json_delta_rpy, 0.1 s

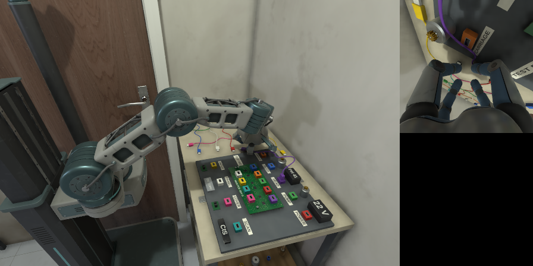R 617 49 39, 18 52 -84, -93 37 2, 36, tips 0 -27 158, 28 0 158, 0 28 157, -27 0 158. Base. Camera 295 -598 562, 14 82 -56, 98 -20 -5

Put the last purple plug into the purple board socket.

{"arm": {"position": {"x": 2.0, "y": 4.4, "z": -0.1}}}
